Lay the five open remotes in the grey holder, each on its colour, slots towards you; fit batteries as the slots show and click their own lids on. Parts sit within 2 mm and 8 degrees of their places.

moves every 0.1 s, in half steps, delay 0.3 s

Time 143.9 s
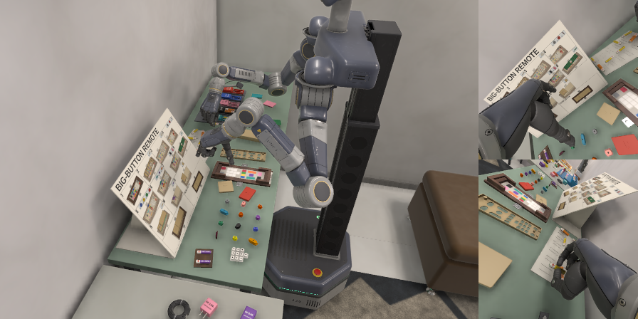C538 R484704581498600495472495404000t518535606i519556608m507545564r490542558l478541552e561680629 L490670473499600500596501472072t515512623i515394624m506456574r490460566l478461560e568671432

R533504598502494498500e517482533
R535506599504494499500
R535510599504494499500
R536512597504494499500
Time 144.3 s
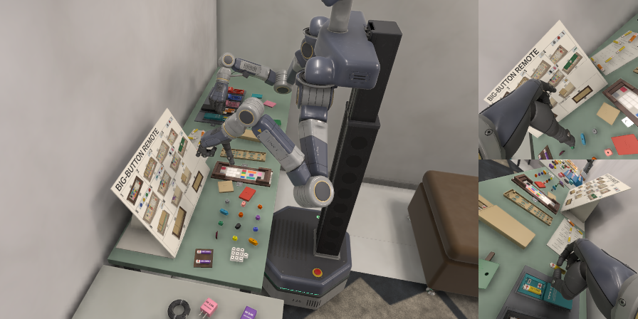C538 R491704604499600497476497403000t517535606i519556608m507545564r490542558l478541552e569679635 L490670473499600500596501472072t515512623i515394624m506456574r490460566l478461560e568671432

R533518590502494498500
R528526579502494498500
R521530558
R514530528502498498500
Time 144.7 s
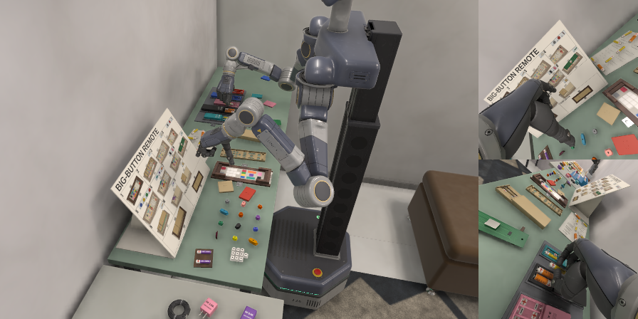C538 R499707629500600499480499402000t517535606i519556608m507545564r490542558l478541552e574677639 L490670473499600500596501472072t515512623i515394624m506456574r490460566l478461560e569671432

R509524509
R506512499
hold
R503500494
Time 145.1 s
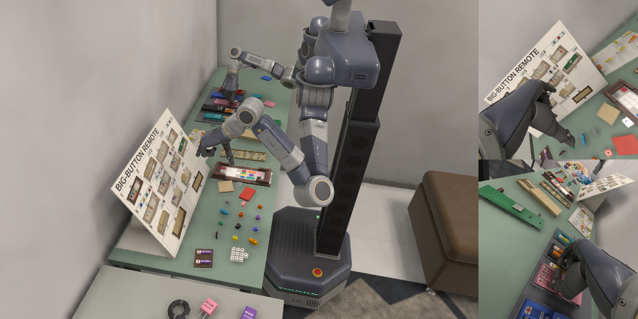C538 R502713638500600499482500402000t517535606i519556608m507545564r490542558l478541552e576677640 L490670473499600500596501472072t515512623i515394624m506456574r490460566l478461560e569671432

hold
hold
hold
hold
hold
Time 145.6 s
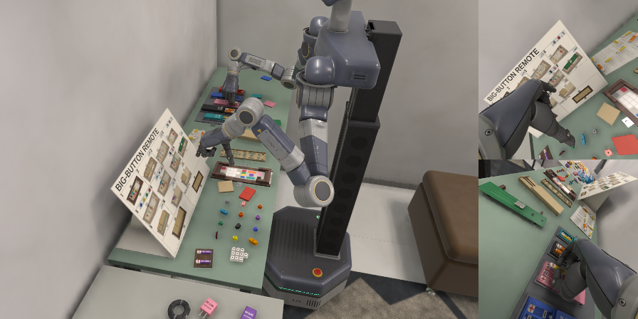C538 R502713638500600500482500402000t517535606i519556608m507545564r490542558l478541552e576677640 L490670473499600500596501472072t515512623i515394624m506456574r490460566l478461560e569671432

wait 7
R503508494500502500500t501503498r499501499e482482513
R501516494500504498500
R503514496
R505510495t501503499i500497499
R505506497t500501500i500499500
R505504497t500499500i500501500
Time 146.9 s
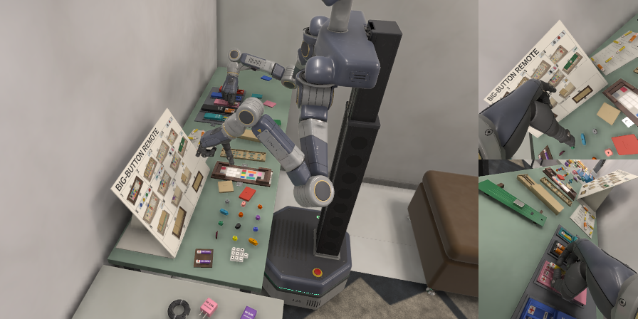C538 R501715638501600500480500402000t518535606i519556607m507545564r490542557l478541552e577677640 L490670473499600500596501472072t515512623i515394624m506456574r490460566l478461560e569671432

Rt499498500i500503500
Rt500497500
Rt500499500i500504500m500499504r500500502l500499502
Rm500500506r500500504l500499504
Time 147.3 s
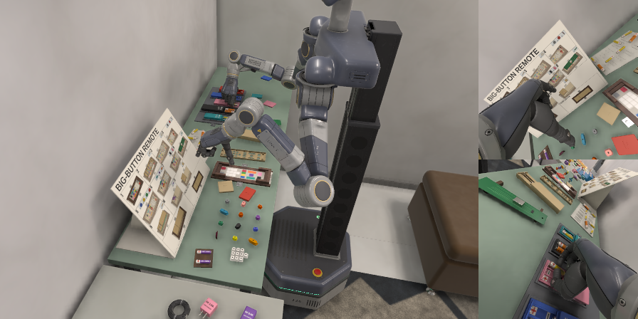C538 R502717638501600500480500402001t518535606i519556608m507545564r490542557l478541552e577677640 L490670473499600500596501472072t515512623i515394624m506456574r490460566l478461560e569671432

Ri499502500m500500506r500500504l500499503
Rm500500506r500498506
R503496496t499500500l501500502
R503492496m500499503
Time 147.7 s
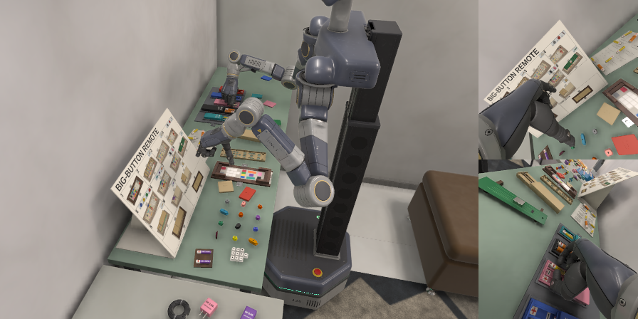C538 R502717638501600500480500402004t518533606i519560608m507544569r490542561l478540555e577677640 L490670473499600500596501472072t515512623i515394624m506456574r490460566l478461560e569671432

R503492494502498502500r500500502
R505494493502496502500t500504500i500496500m500500501l501499503
R505496495t500505500i500495500
hold
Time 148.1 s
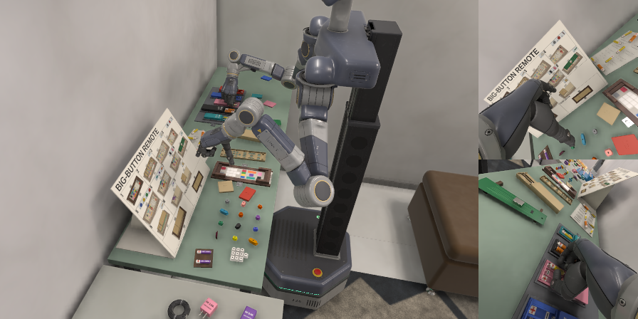C538 R501715638500600500481500402004t517533606i518561608m507543573r490540565l478540557e577677640 L490670473499600500596501472072t515512623i515394624m506456574r490460566l478461560e569671432

Ri501495500
R505502495i500495500
Rt500501500i500495500
R505506497t500502500i500497500
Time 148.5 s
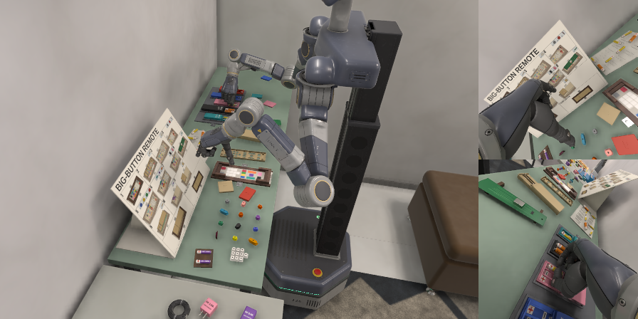C538 R501715637500600501482501402000t517538606i519556608m507543574r490540566l479539559e577677641 L490670473499600500596501472072t515512623i515394624m506456574r490460566l478461560e569671432

R505514497t500504500
R505522497t500504500
R505524497t500500499i500498498
R505524497t501501499i501495497m500500498r500500498l500501498
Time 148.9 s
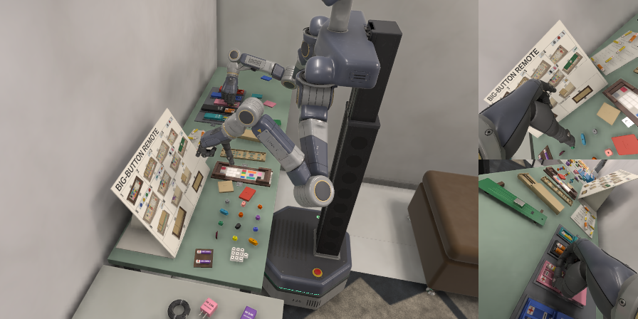C538 R501716637500600501482500402000t517539607i519552608m507543574r490540566l479539560e577677640 L490670473499600500596501472072t515512623i515394624m506456574r490460566l478461560e569671432

R505524497t501501499m500500497r500500497l501500497
R504522499t501502501
Rm500500497r500500497l501500497
Rm500500497r500500497
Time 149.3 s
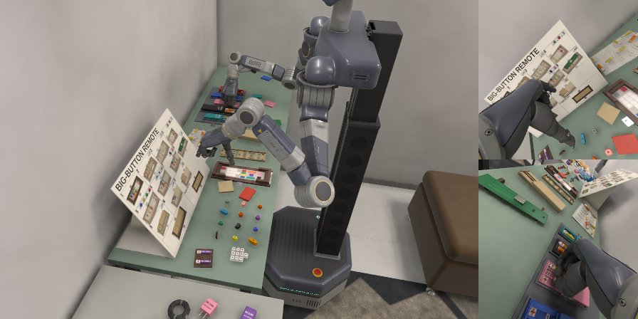C538 R501718637499600501482500402000t517541603i519552607m507544573r490540565l479539559e577678640 L490670473499600500596501472072t515512623i515394624m506456574r490460566l478461560e568671432

hold
Rm500500497r500500497l500501498
hold
Rm500500497r500501497l500501498
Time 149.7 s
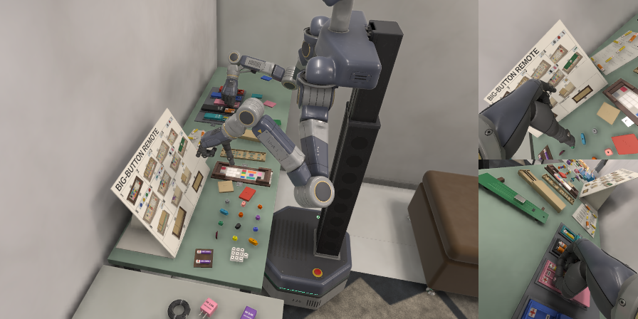C538 R501718637499600501482500402000t517541603i519552606m507544569r490540561l479539555e577678640 L490670473499600500596501472072t515512623i515394624m506456574r490460566l478461560e568671432

hold
hold
Rm500501499r500501499l500501499
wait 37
R504508499t501501502r500501500l500500501
R504494499t501498503i500500501m499500502r500500502
R504476499t500494503i499506501m499499507r500499506l501498505
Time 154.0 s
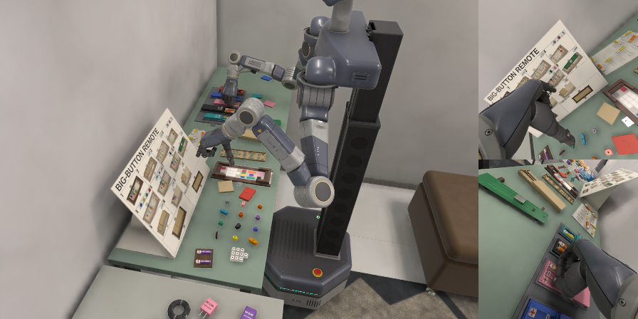C538 R501718637499600501482500402000t517541603i519552606m507545565r490542558l478541552e577678640 L490670473499600500596501472072t515512623i515394624m506456574r490460566l478461560e568671432

R501460492500502500500t500493502i499509500m500499505r500499504l501497505
R494458475500512500500i499508500m500500503l501498506
R485466455500522500500m500500502r500500502
R478478444500530500500t500497500i499503500
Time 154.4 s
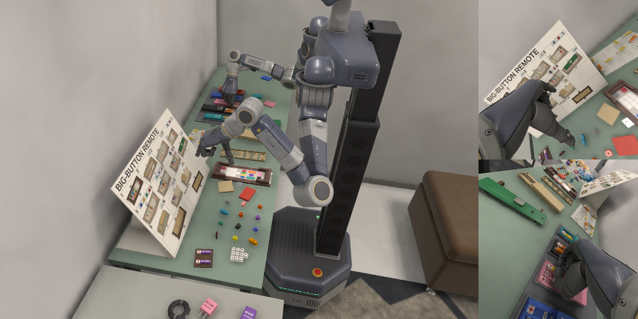C538 R501712637500600501480501402001t517535606i518558607m506544570r490541562l479539557e576677641 L490670473499600500596501472072t515512623i515394624m506456574r490460566l478461560e568671432

R477484442500534502500t500498500m500500502r500500502e487506490
R475490439498536502500i500501500m500500502r500500502e490508488
R475492439500538500500m500500502
R475494437500538500500m500500502r500499501
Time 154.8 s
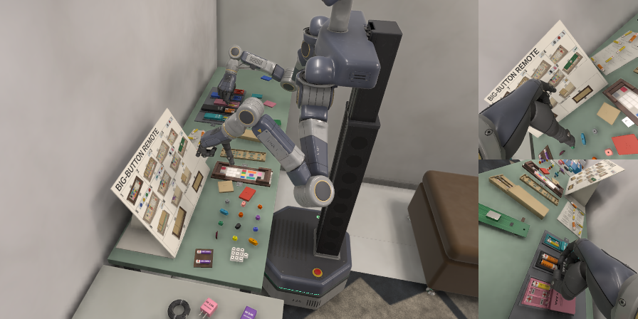C538 R496707627500600501461500408006t517532606i518562607m506544572r490541564l479539559e576680637 L490670473499600500596501472072t515512623i515394624m506456574r490460566l478461560e568671432

R475496437500536502500
R473500437500536502500
R473500439500536500500
R473500439500536500500
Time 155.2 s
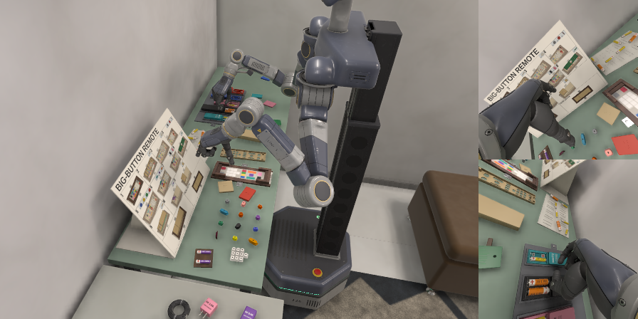C538 R489705614499600500436500423006t517532607i518562608m506543574r490540566l479539559e576684631 L490670473499600500596501472072t515512623i515394624m506456574r490460566l478461560e568671432

R475502437500536502500
R475506437500538502500
R475506437500538502500
R473506437500536502500
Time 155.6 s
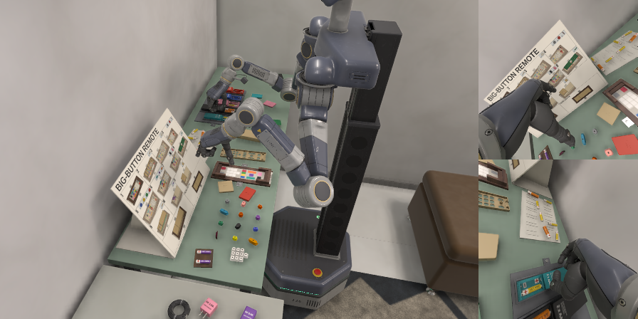C538 R482705601499600500417499444006t517532607i518562608m506544574r490540566l479539559e573687624 L490670473499600500596501472072t515512623i515394624m506456574r490460566l478461560e568671432

R473510439500536500500e465492492
R475514439500536500500e463490492
R475514441500536502500
R478518446500534502500
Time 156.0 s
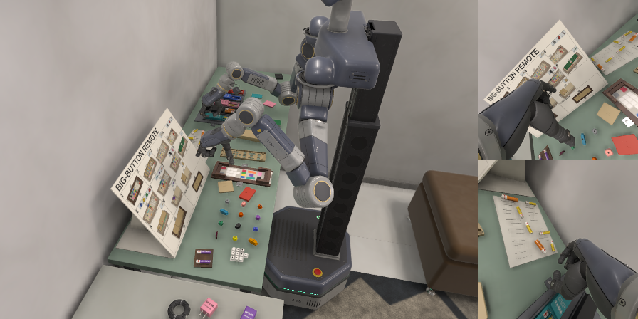C538 R476706588499600500405499470006t517532607i518562608m506544574r490540566l479539559e568688619 L490670473499600500596501472072t515512623i515394624m506456574r490460566l478461560e568671432

R483520455502530502500
R489524468500518500500
R495526479500508500500
R500518490
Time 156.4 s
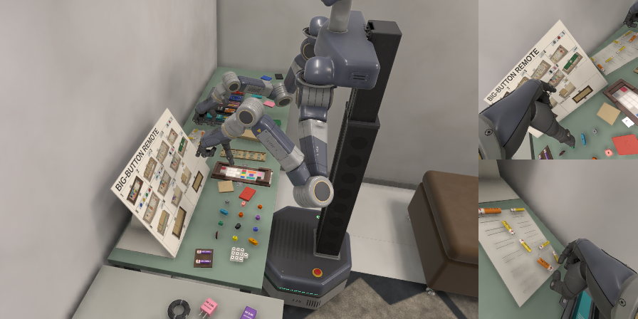C538 R470710577498600501400498495006t517532607i518562608m506544574r490540566l479539559e562687614 L490670473499600500596501472072t515512623i515394624m506456574r490460566l478461560e568671432

hold
hold
hold
hold
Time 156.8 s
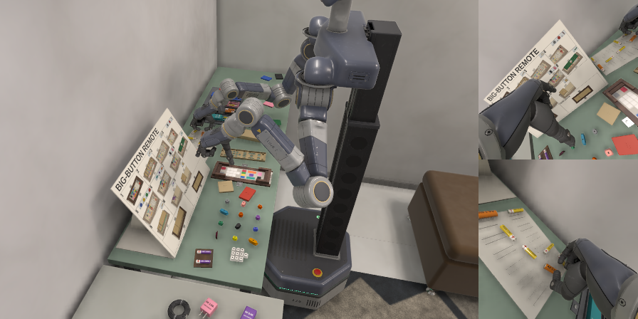C538 R469713575498600501400498498006t517532607i518562608m506544574r490540566l479539559e561688613 L490670473499600500596501472072t515512623i515394624m506456574r490460566l478461560e568671432

hold
R501502496
R501502494
hold
hold
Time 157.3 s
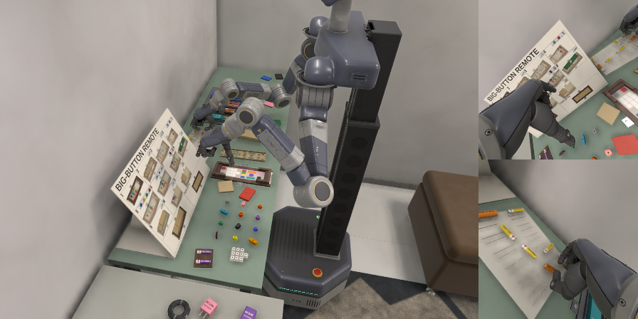C538 R469713575498600500400498498006t517532607i518562608m506544574r490540566l479539559e561688613 L490670473499600500596501472072t515512623i515394624m506456574r490460566l478461560e568671432

hold
hold
hold
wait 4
R502514498
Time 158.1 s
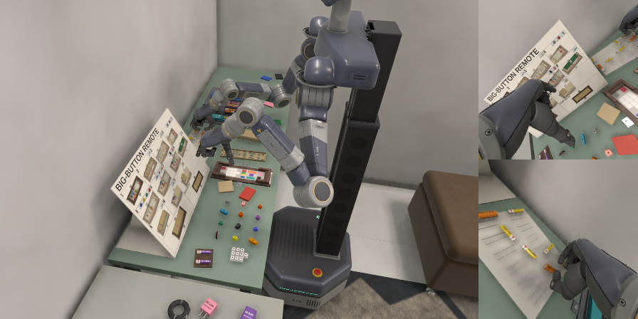C538 R469713574498600500400498498006t517532607i518562608m506544574r490540566l479539559e561688613 L490670473499600500596501472072t515512623i515394624m506456574r490460566l478461560e568671432

R504526501
R504528499500500498500
R503522496t500504500i500496500
R503516496t500505500i500495500
hold
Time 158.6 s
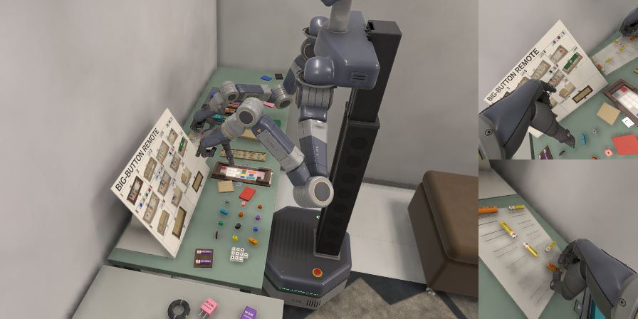C538 R469718575498600500400498498006t517532607i518562608m506544574r490540566l479539559e563688612 L490670473499600500596501472072t515512623i515394624m506456574r490460566l478461560e568671432

Rt500498500i501495500
Rt500499499i500499499
Rt501502498i501497498m500500497r500501498l500500498
Rr500500497l500500497
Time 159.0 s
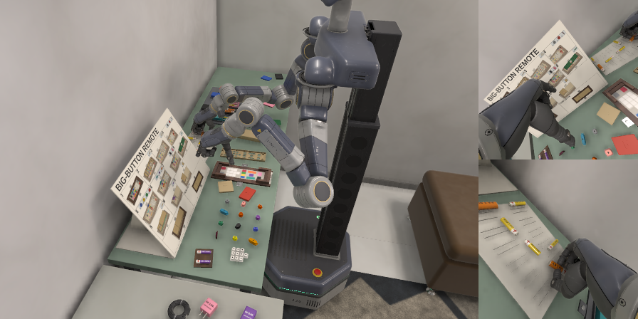C538 R469719575498600500400498498002t517534607i518558608m506544574r490540566l479539559e563689612 L490670473499600500596501472072t515512623i515394624m506456574r490460566l478461560e568671432

Rt500504499i500497499m500500497
R505502497m500500497r500500497l501500497
Rt500504498m500500497r500500497
Ri501496498m500500497l501501498
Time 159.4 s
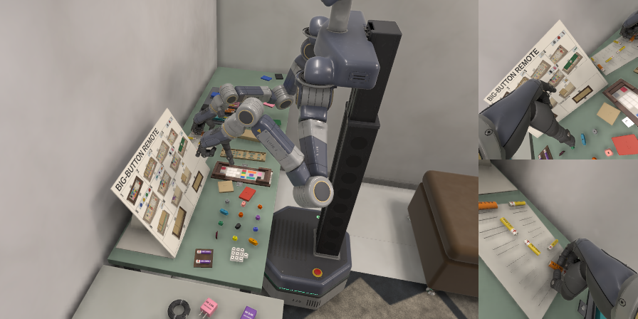C538 R469719575498600500400498498002t518534606i519558608m506544571r490540563l479539557e563689612 L490670473499600500596501472072t515512623i515394624m506456574r490460566l478461560e568671432

R503500496m500500497r500500497l500501498
R503494496
R503480496m500500497r499501498l500501498
R504468501500498500500
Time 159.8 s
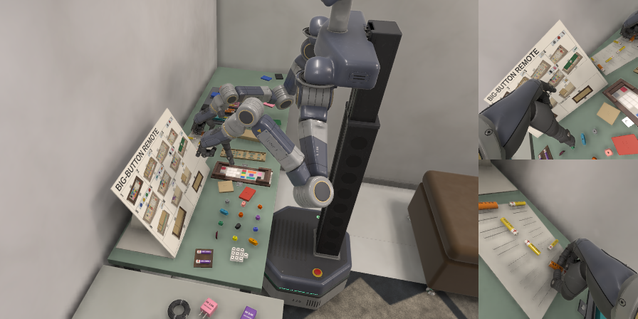C538 R469719575499600500400499498002t518534606i519558608m507544568r491540560l479540554e563689612 L490670473499600500596501472072t515512623i515394624m506456574r490460566l478461560e568671432

R510458512500494500500
R515452531500490500500m500501499r500501499l500501499e497488532
R524460554500478500500
R531474576500468500500
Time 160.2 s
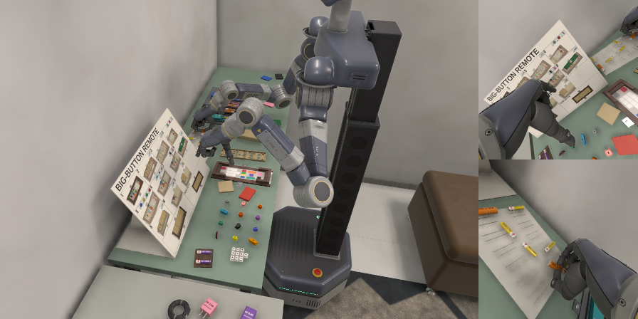C538 R470711577498600500400498495002t518534606i519558608m507544565r490541558l479541553e562688613 L490670473499600500596501472072t515512623i515394624m506456574r490460566l478461560e568671432

R536484582500464498500
R535490584500464498500
R535492584500464498500
R535496584502464498500e515482547
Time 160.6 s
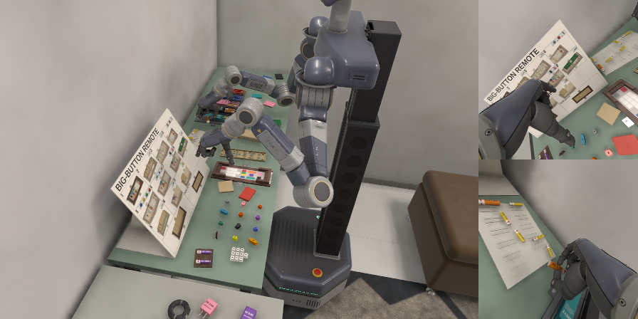C538 R476705594499600499404498472002t518534606i519558608m507545564r490542557l478542552e569688619 L490670473499600500596501472072t515512623i515394624m506456574r490460566l478461560e568671432

R533498584502464500500e508476550
R535498584500464498500
R535498584500464498500
R535500584500464500500
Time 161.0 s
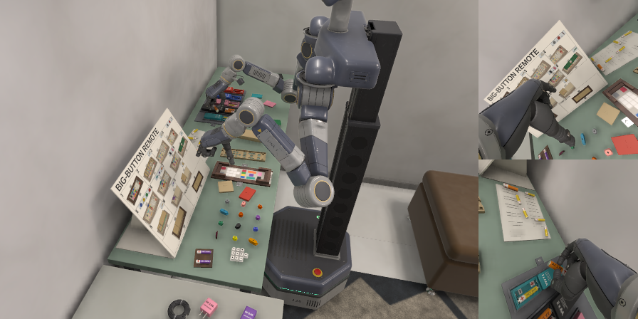C538 R483704611499600499413498451002t518534606i519558608m507545564r490542557l478542552e576687626 L490670473499600500596501472072t515512623i515394624m506456574r490460566l478461560e568671432

R535502584502464500500
R536502582502464498500
R536504582500464498500
R536506582500464498500
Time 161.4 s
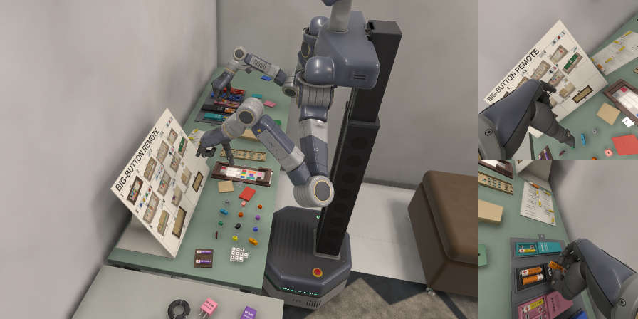C538 R490704631499600499430499429002t518534606i519558608m507545564r490542557l478542552e578682634 L490670473499600500596501472072t515512623i515394624m506456574r490460566l478461560e568671432

R538506583502464498500e471440556
R538508583502462500500e467434554
R538510583500464500500
R534514578500466500500
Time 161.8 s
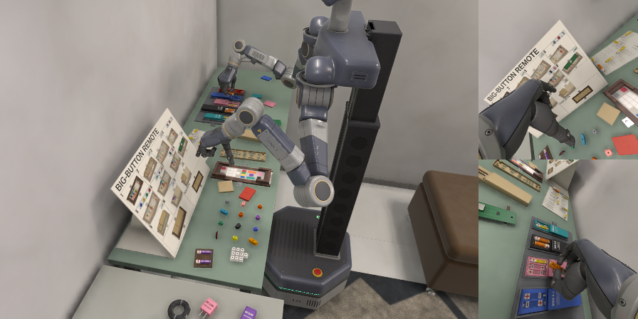C538 R498705651500600500452500412002t518534606i519558608m507545564r490542557l478542552e577674644 L490670473499600500596501472072t515512623i515394624m506456574r490460566l478461560e569671432

R528516565502466500500
R521516548504470503500
R512518524506482503500
R504516503
